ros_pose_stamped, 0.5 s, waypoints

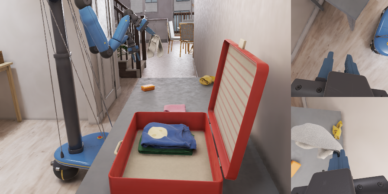R 557 -99 389, 76 -14 -64, 63 -11 77, 3. L 481 249 131, 24 -23 -94, -97 -8 -23, 30. Base. Camera 109 -2039 574, 18 93 -32, 98 -20 -4
right_pose: {position: {x: 0.5572, y: -0.0989, z: 0.3888}, orientation: {x: 0.695, y: 0.580, z: 0.273, w: 0.327}}
right_gripper: {position: 0.0035}
left_pose: {position: {x: 0.4813, y: 0.2492, z: 0.1306}, orientation: {x: -0.717, y: 0.677, z: -0.168, w: 0.001}}
left_gripper: {position: 0.0295}
base: {forward: 0.0000, left: 0.0000, turn_left: 0.000}

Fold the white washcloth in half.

right_pose: {position: {x: 0.5576, y: -0.0969, z: 0.3948}, orientation: {x: 0.740, y: 0.521, z: 0.245, w: 0.348}}
right_gripper: {position: 0.0000}
left_pose: {position: {x: 0.4958, y: 0.2207, z: 0.1556}, orientation: {x: -0.721, y: 0.632, z: -0.260, w: -0.109}}
